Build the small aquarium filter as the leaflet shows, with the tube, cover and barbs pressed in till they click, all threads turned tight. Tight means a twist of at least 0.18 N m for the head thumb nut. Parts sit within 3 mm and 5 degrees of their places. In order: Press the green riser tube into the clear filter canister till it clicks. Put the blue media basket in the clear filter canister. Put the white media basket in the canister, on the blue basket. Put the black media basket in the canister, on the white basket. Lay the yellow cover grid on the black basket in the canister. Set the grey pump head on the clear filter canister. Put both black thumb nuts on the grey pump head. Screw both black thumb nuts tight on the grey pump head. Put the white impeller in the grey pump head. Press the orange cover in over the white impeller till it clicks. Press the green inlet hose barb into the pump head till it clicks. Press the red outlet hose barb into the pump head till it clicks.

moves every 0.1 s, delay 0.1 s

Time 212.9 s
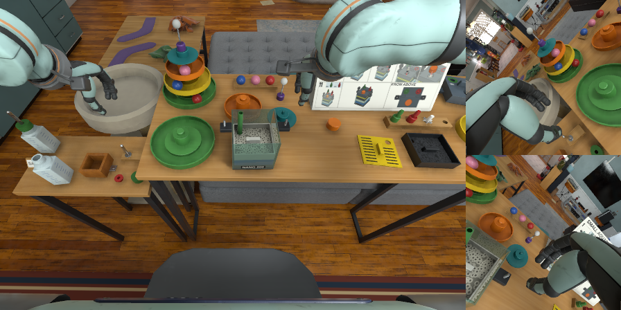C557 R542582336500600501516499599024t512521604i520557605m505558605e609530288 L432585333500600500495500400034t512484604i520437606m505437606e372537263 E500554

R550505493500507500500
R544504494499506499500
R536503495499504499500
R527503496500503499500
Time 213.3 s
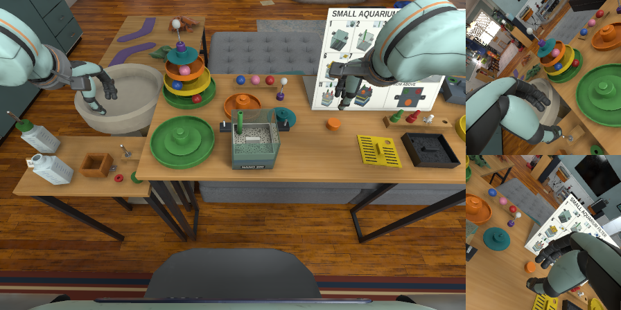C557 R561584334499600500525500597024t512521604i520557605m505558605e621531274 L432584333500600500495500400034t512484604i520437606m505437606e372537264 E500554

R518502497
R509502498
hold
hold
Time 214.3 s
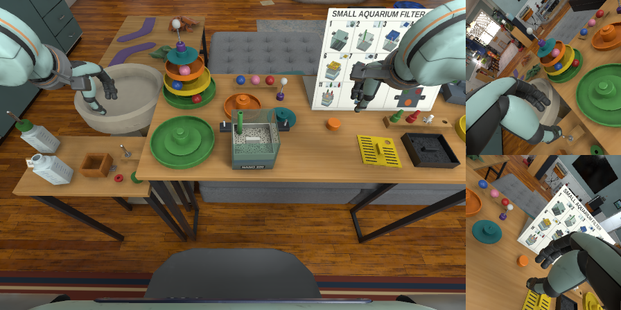C557 R567584333501600501526499597024t512521604i520557605m505558605e625532270 L432585333500600500495500400034t512484604i520437606m505437606e374537264 E500554

B502476500
R506502499 B502469499
B503463499
B503457499
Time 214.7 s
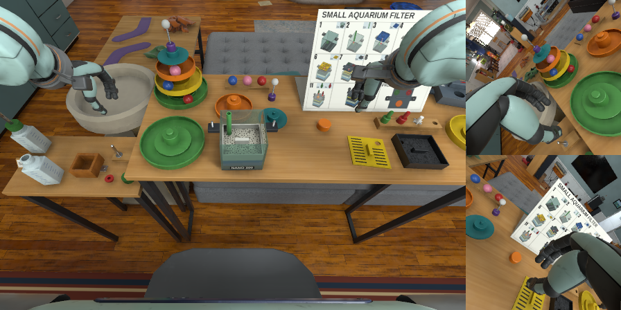C557 R567584333500600501526499597024t512521604i520557605m505558605e627532270 L432585333500600500495500400034t512484604i520437606m505437606e375537264 E500554

B504451499
B504447499
B504442499
B504438499
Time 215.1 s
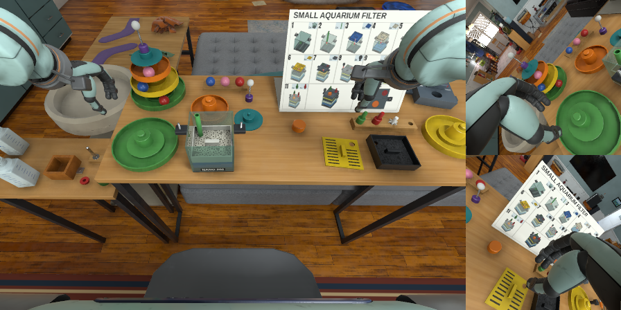C557 R567584333501600501526499597024t512521604i520557605m505558605e627532270 L432585333500600500495500400034t512484604i520437606m505437606e376537264 E500554

B505436499
B505433499
B505431499
B505430499
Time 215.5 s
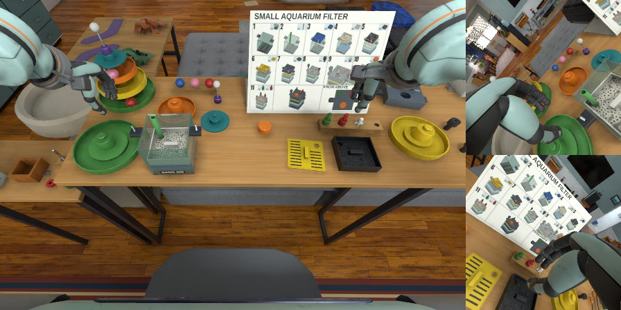C557 R566584333500600501526499597024t512521604i520557605m505558605e627532270 L432585333500600500495500400034t512484604i520437606m505437606e376537264 E500554

B505430499
B505429499
B505431499
B505433499
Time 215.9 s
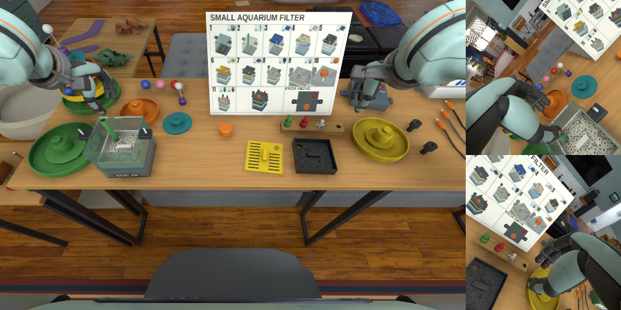C557 R566584333500600501526499597024t512521604i520557605m505558605e627532270 L432585333500600500495500400034t512484604i520437606m505437606e376537264 E500554

B505436499
B504439499
B504443499
B504447499
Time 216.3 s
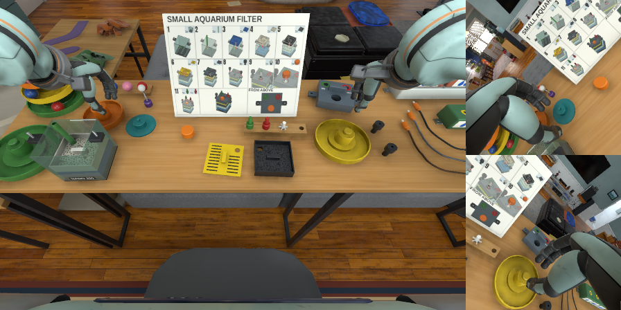C557 R566584333500600500526500597024t512521604i520557605m505558605e625532270 L432584333500600500495500400034t512484604i520437606m505437606e374537264 E500554

B504452499
B503457499
B502463499
B501470499
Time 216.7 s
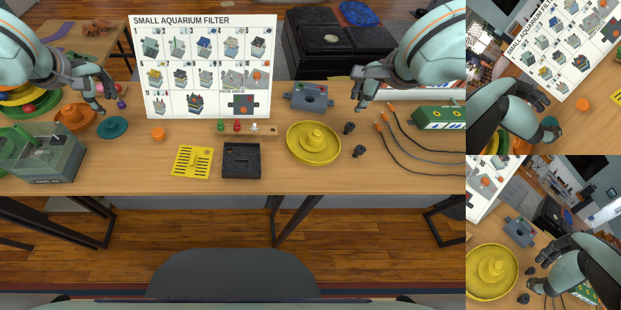C557 R566584333500600500526500597024t512521604i520557605m505558605e624531269 L431584333500600500495500400034t512484604i520437606m505437606e373536263 E500554

B500477500
B500483500
B500490500
hold
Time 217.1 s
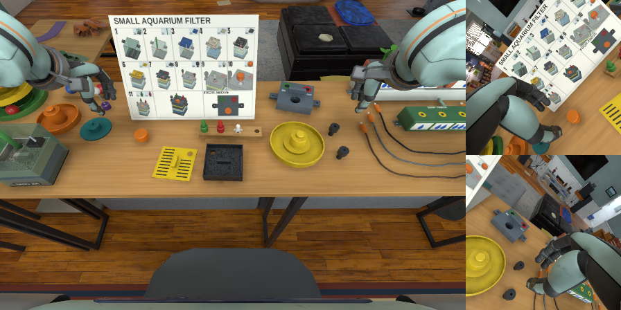C557 R566584332500600501526499597024t512521604i520557605m505558605e622531268 L431584332500600500495500400034t512484604i520437606m505437606e371536261 E500554

hold
L509501498t500499500i500502500m500502500
L524501497t500497499i500503499m500502499
L538501497t501488498i500507499m500506498
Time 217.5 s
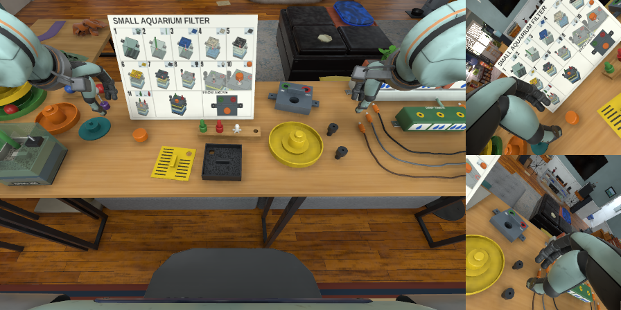C557 R567584332501600501526499597024t512521604i520557605m505558605e624531268 L436584332500600500496500400032t512483604i520439606m505438605e374537266 E500554

L548502496t500499500i500501500m500501500
L551504496
L551507496i500497500m500498501
L550510495
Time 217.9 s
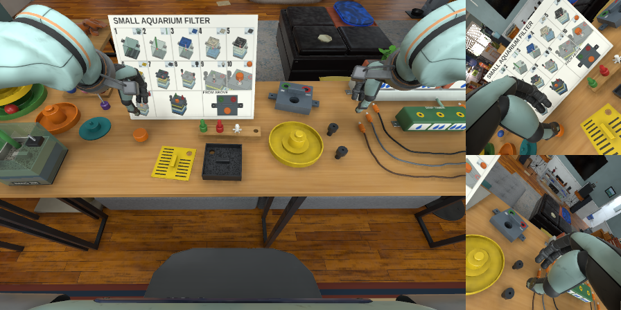C557 R566584332500600501526499597024t512521604i520557605m505558605e623531268 L455586331500600500496500400027t513480604i520441605m505440605e385539285 E500554

L548514495
L546520495500499499500
L544525495
L539532496
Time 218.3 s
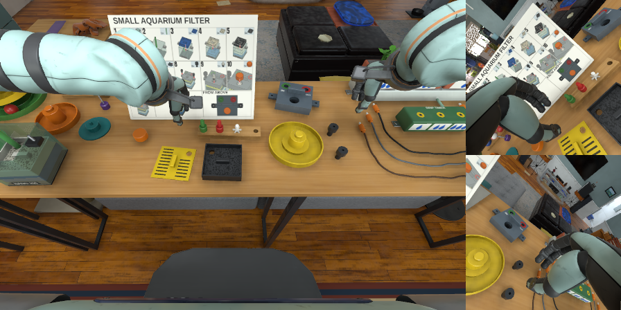C557 R566584332500600501526499597024t512521604i520557605m505558605e623531268 L476593329500600500497500400029t512481604i520439605m505440605e404543300 E500554

L533539496
L524543497
L516544498
L508541498
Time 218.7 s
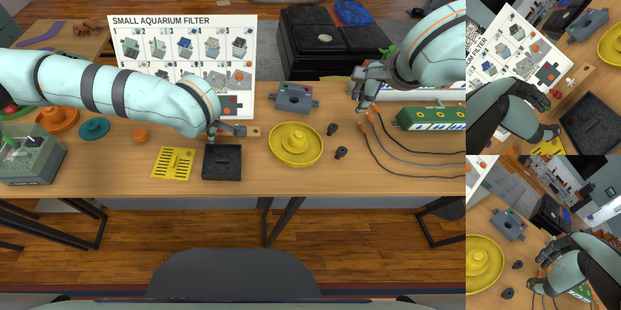C557 R566584332500600501526499597024t512521604i520557605m505558605e623531268 L489610328500600500497500400029t512482604i520439605m505440605e415556306 E500554

L503534498
L500526498501500500500
L499519498
L500510499
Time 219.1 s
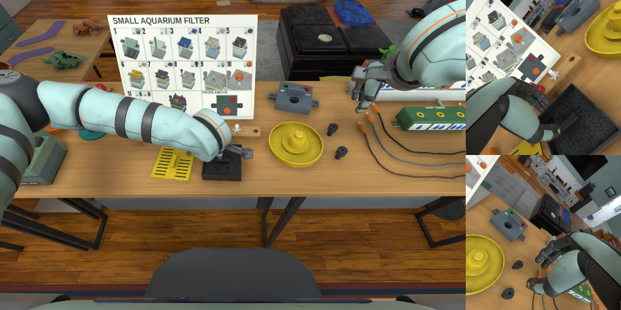C557 R566584332500600501526499597024t512521604i520557605m505558605e623531268 L491624328500600500497500400029t512482604i520439605m505440605e418565306 E500554

hold
L499501499
hold
hold
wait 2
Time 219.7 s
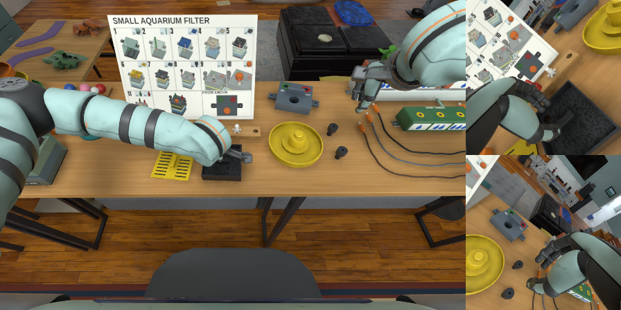C557 R566584332500600501526499597024t512521604i520557605m505558605e623531268 L491625328500600500497500400029t512482604i520439605m505440605e417565306 E500554

L498500499
hold
L499501499
hold
hold
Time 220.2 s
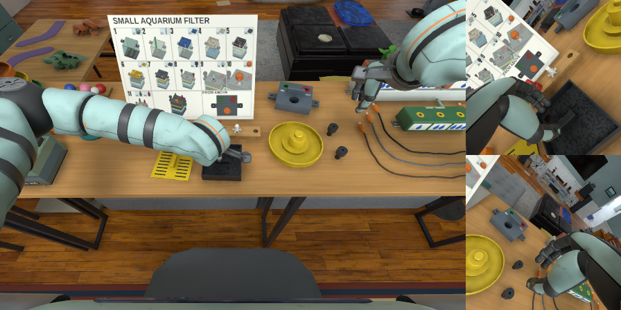C557 R566584332500600501526499597024t512521604i520557605m505558605e623531268 L491625329500600500497500400029t512482604i520439605m505440605e417565305 E500554

L502507499
L504514499
L503519499
L501520499
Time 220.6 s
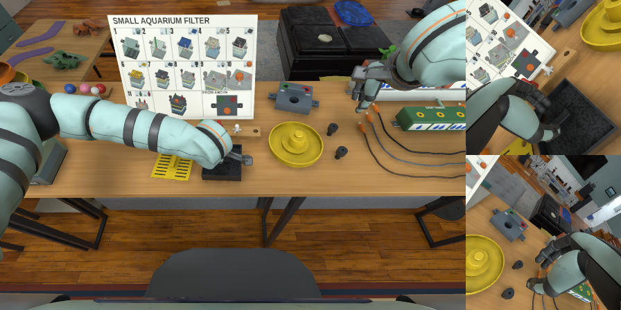C557 R566584332500600501526499597024t512521604i520557605m505558605e623531268 L492630329500600500497500400029t512482604i520439605m505440605e419569305 E500554

L500517499
L499512498
L499506498
L500502498
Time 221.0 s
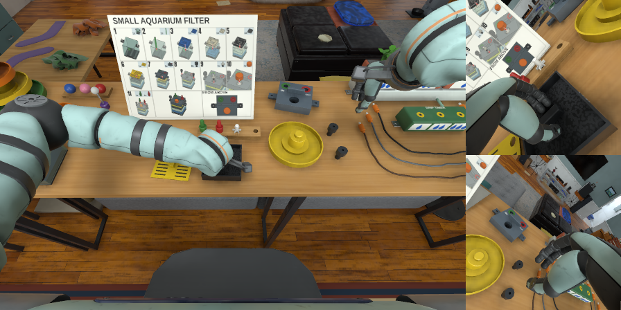C557 R566584332500600501526499597024t512521604i520557605m505558605e623531268 L492635329500600500497500400029t512482604i520439605m505440605e419573304 E500554

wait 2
Lt500498500i500502500m500503500
Lt500495500i500504500m500505500
Lm500505500
Lt500496500i500504500m500505500
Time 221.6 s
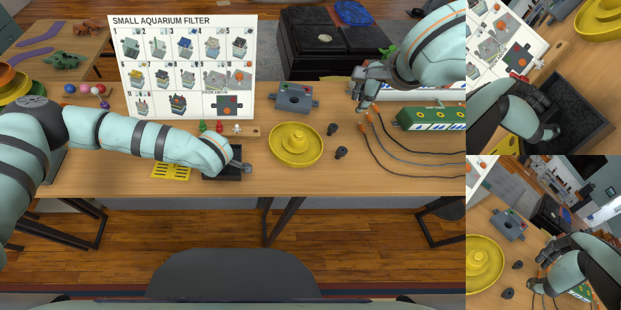C557 R566584332500600501526499597024t512521604i520557605m505558605e623531268 L492636329500600500497500400023t512479604i520442605m505443605e419573304 E500554

Lt500496500i500504500m500505500
Li500504500m500505500
Lt500497500i500504500m500505500
Lt500496500i500504500m500505500
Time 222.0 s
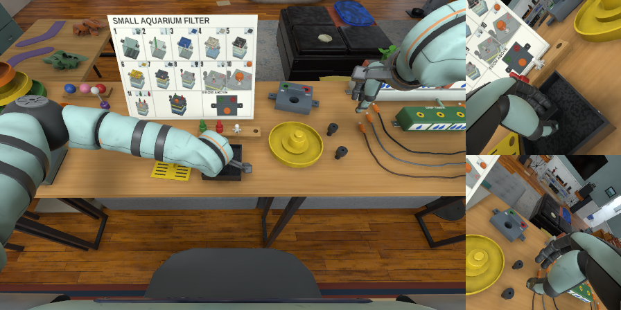C557 R566584332500600501526499597024t512521604i520557605m505558605e623531268 L492635329500600500497500400014t513474604i520447605m505449605e419573304 E500554

Li500504500m500506500
Lt500501500i500504500m500500499
Li500504500
Li500505500
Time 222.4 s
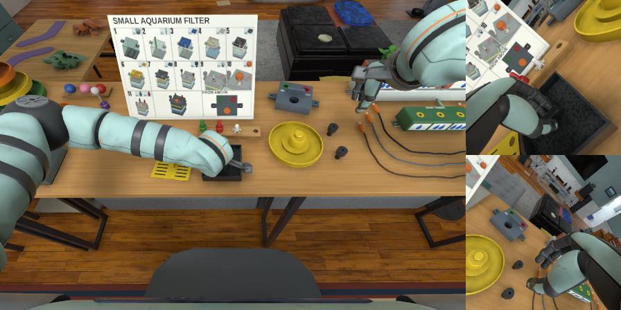C557 R566584332500600501526499597024t512521604i520557605m505558605e623531268 L492635329500600500497500400011t513474605i520451605m505451606e419573304 E500554

Lt500495499i500501499m500503499
Lt501488497i499503499m500506499
Lt502482494i498505497m499508497
Lt502483494i498507497
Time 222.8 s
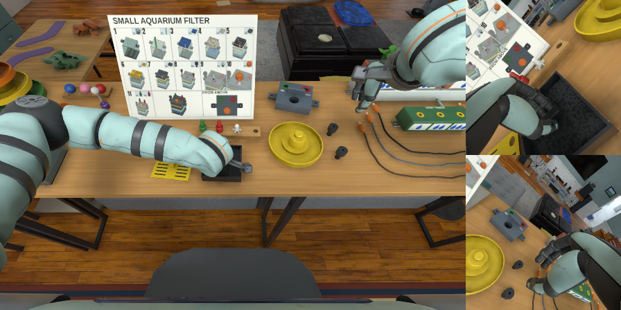C557 R566584332500600501526499597024t512521604i520557605m505558605e623531268 L492635329500600500497500400008t513473604i520452605m506452605e419573304 E500554

Lm499508496
L500500499
L500497499
L499486499
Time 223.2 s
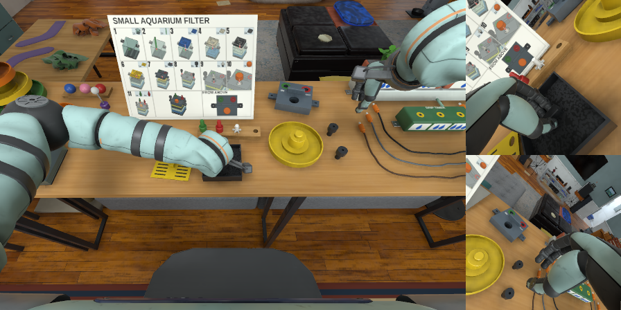C557 R566584332500600501526499597024t512521604i520557605m505558605e623531268 L492635329500600500497500400007t513472604i519452605m505453605e419572304 E500554

L499474499
L497462499e495470505
L494453499
L489449500500499500500
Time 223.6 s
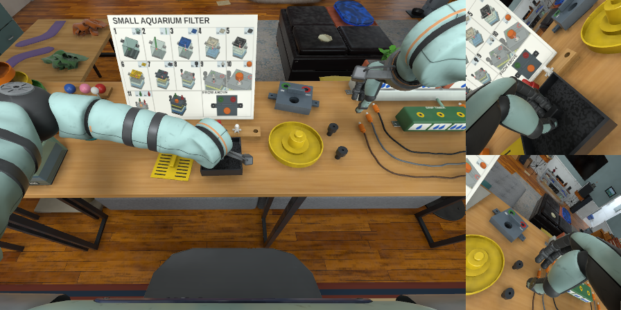C557 R566584332500600501526499597024t512521604i520557605m505558605e623531268 L491622328500600500497500400007t513472604i519452605m505453605e416561306 E500554

L482449500
L473452500500499500500t500485495m500508496
L466457501500498500500
L459464502
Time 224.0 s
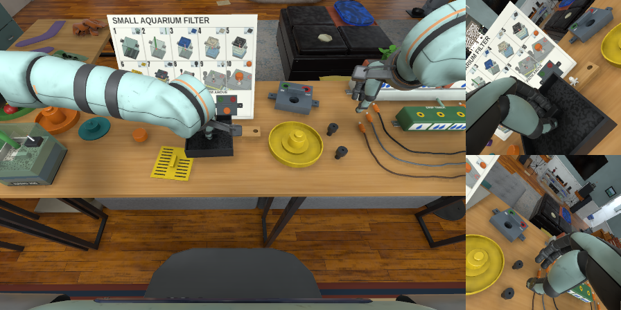C557 R566584332500600501526499597024t512521604i520557605m505558605e623531268 L482600329501600501498501400007t513472604i519452605m505453605e405546301 E500554

L454470502499499501500
L450477502499498501500
L448482502500498500500
L447487502
